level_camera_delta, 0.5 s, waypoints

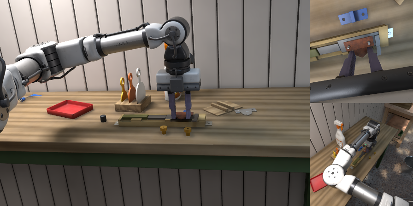R 39 360 873, 0 100 0, 98 0 -20, 28. Base. Camera 401, -3 35 94, 100 9 0

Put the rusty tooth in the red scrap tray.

R471470515500504500492 B500500500
